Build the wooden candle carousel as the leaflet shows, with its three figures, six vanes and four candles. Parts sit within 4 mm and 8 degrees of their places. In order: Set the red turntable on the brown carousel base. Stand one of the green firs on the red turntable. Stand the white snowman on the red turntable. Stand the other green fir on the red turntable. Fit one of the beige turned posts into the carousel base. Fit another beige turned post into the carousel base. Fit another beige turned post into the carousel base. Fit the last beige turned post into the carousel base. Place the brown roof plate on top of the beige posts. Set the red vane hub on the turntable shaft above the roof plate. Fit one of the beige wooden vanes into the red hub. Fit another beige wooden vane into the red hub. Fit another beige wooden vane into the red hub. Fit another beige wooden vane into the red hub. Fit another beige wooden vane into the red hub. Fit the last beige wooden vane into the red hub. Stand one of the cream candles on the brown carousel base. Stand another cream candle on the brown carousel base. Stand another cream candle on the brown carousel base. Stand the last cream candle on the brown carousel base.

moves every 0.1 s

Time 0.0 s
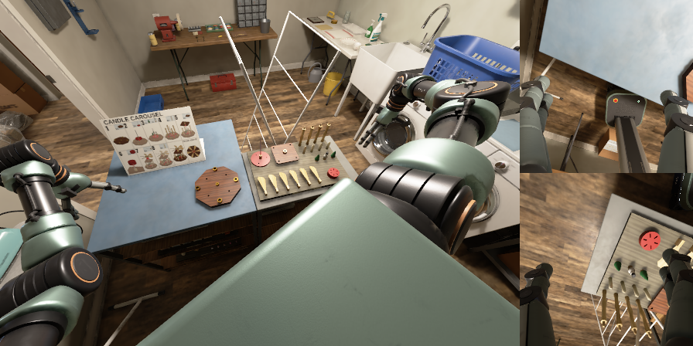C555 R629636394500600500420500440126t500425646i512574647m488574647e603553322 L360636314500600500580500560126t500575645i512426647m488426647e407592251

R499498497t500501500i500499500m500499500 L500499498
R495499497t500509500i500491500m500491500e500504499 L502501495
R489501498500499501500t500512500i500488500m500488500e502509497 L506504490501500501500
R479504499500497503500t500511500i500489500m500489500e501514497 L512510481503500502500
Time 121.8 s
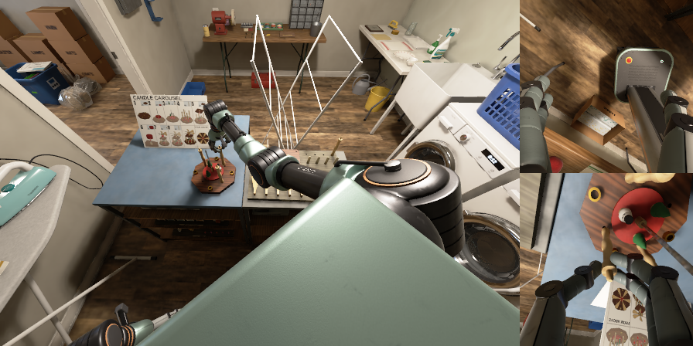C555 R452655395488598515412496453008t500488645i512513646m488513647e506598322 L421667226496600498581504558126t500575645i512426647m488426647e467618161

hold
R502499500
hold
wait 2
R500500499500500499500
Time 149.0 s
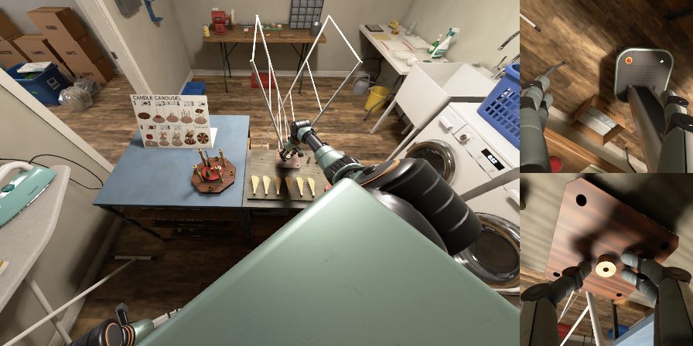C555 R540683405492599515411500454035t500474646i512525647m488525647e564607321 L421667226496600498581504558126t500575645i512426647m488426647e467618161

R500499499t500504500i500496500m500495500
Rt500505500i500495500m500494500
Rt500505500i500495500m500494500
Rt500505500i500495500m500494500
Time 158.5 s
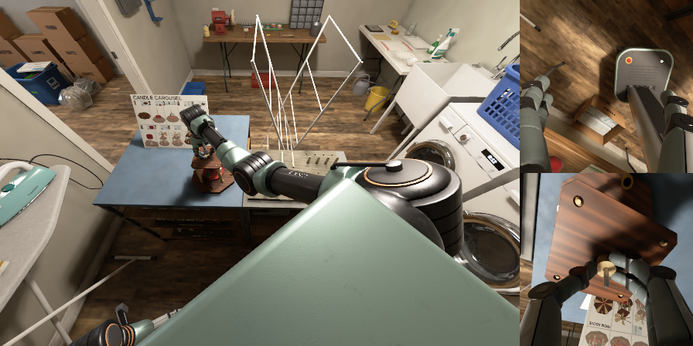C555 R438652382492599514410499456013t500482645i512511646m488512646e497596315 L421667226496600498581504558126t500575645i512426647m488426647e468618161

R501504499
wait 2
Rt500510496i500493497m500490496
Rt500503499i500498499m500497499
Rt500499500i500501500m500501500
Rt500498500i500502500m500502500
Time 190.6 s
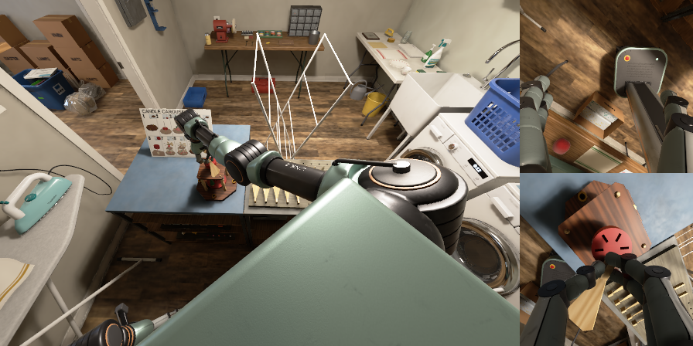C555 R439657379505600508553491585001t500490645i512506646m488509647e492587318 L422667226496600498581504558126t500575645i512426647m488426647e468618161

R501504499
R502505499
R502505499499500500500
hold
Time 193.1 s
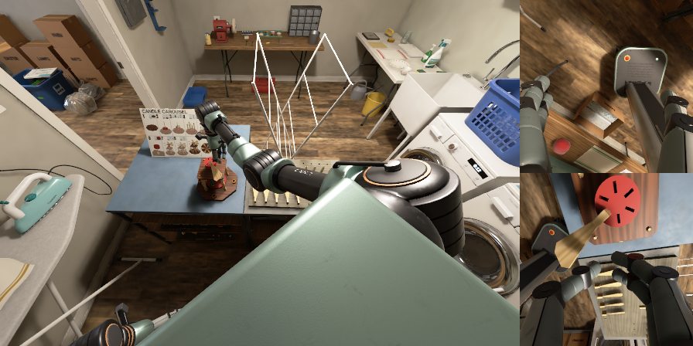C555 R457654376502599489510510599013t500484646i512514647m488514647e505599319 L422667226497600498581504558126t500575645i512426647m488426647e468618161

R547521489489469506500i500501500
R549521488490469506500
R548521488491469507500
R549523487492469509500
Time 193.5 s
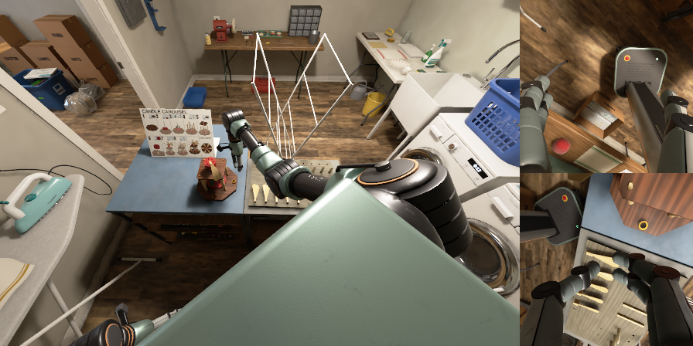C555 R478664371500597475463523590014t500484646i512515647m488515647e520609318 L421667226497600498581504558126t500575645i512426647m488426647e467618161

R548522487493470509500
R550522486493469510500
R550522486494469511500
R549522487495470511500
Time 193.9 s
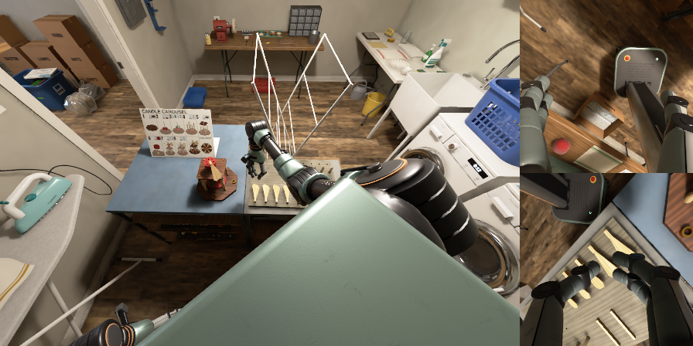C555 R499674365499594466424521561014t500484646i512515647m488515647e538615315 L421667226496600498581504558126t500575645i512426647m488426647e467618161

R548521486495470511500
R549521485495470512500
R550522485496470513500
R550522485497471514500
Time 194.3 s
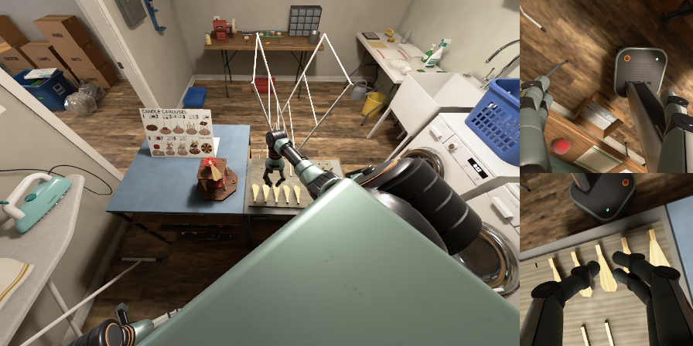C555 R520684359499591459402508520014t500484646i512515647m488515647e554617311 L421667226497600498581504558126t500575645i512426647m488426647e467618161

R549520485497472514500
R549520485497472513500
R547519485498474513500
R543517485499476513500
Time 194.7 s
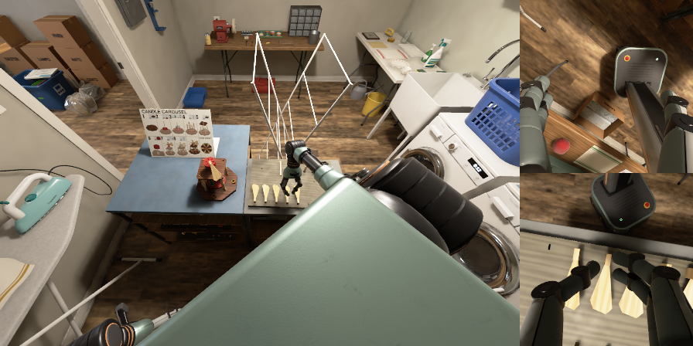C555 R541693352498589455403488480014t500484646i512515647m488515647e568615308 L421667226496600498581504558126t500575645i512426647m488426647e467618162

R535513488499481510500
R522508492500488507500
R511504496500493503500
hold
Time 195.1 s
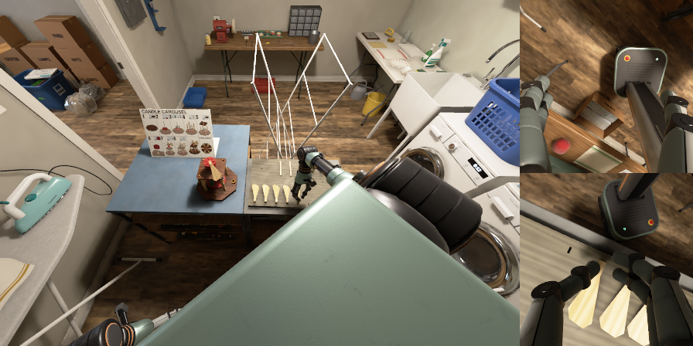C555 R552697349498589454411477460014t500484646i512515647m488515647e574614306 L421667226496600498581504558126t500575645i512426647m488426647e467618162

R499499499500500500500
hold
hold
R500503499
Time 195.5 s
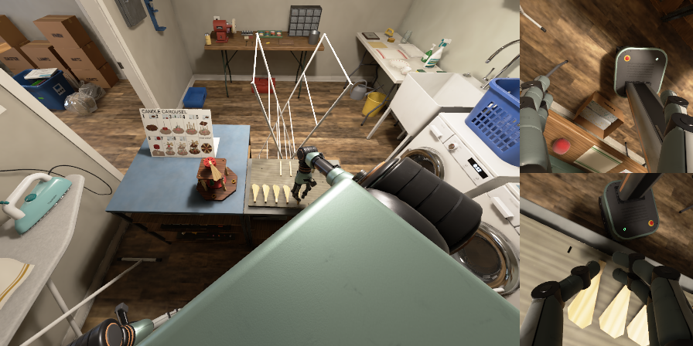C555 R552697349498589454411477460014t500484646i512515647m488515647e574614306 L421667226496600498581504558126t500575645i512426647m488426647e467618162

R500508499
R499514499
R499519499
R499519499
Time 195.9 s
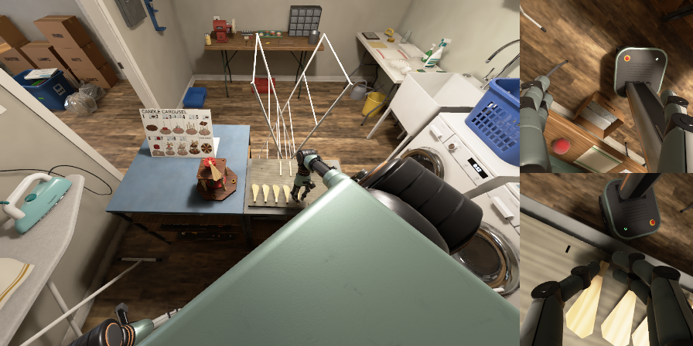C555 R551704349497589454411477460014t500484646i512515647m488515647e569615307 L421667226496600498581504558126t500575645i512426647m488426647e467618162

R500514499
R500507499
hold
R500499499500500500500
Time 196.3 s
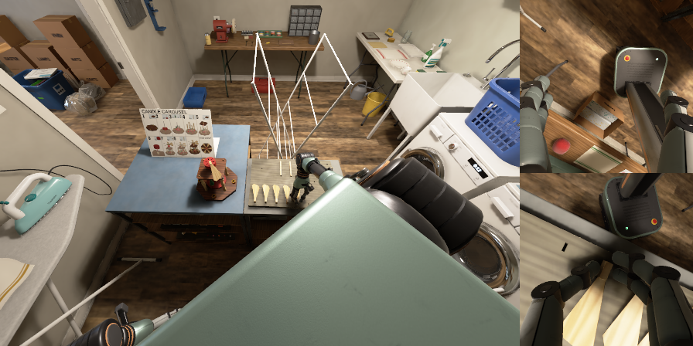C555 R551708349497589454411477460014t500484646i512515647m488515647e566616308 L421667226496600498581504558126t500575645i512426647m488426647e467618162

R500499499t500502500i500498500m500497500
Rt500505500i500495500m500494500
Rt500505500i500495500
Rt500505500i500495500m500494500
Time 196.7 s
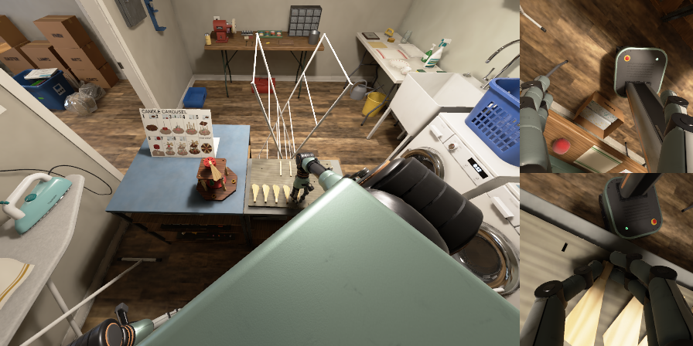C555 R551708349497588453411477460007t500487646i512512647m488511647e566615309 L421667226496600498581504558126t500575645i512426647m488426647e467618162

Rt500501500i500495500
Ri500495500m500499499
Rt500502499i500499499m500497498
Rt500507498i500498499m500495498
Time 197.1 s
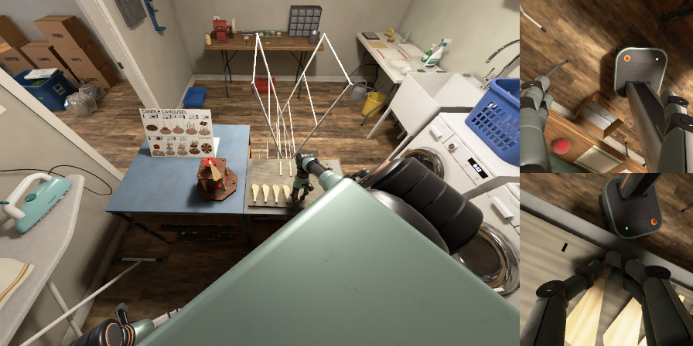C555 R551708349497588453411477460004t500488646i512507647m488510647e566615309 L421667226496600498581504558126t500575645i512426647m488426647e467618162

Rt500509497i500497498m500493498
R500497499
R500494499t500506497m500492497
R500491499
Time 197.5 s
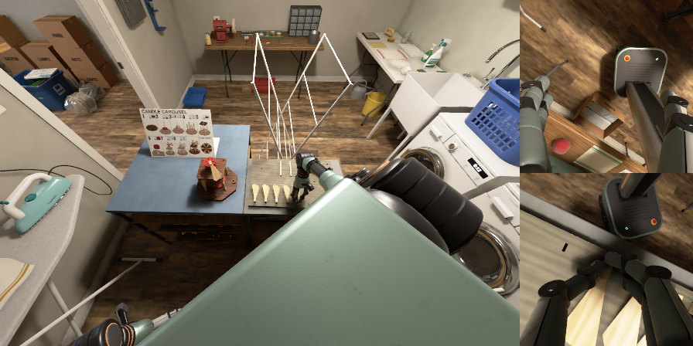C555 R551707349497588453411477460001t500490646i512507646m488510648e567615308 L421667226496600498581504558126t500575645i512426647m488426647e467618162

R500488499t500506497
R500489499
R500491499
R500494499t500507497m500491496
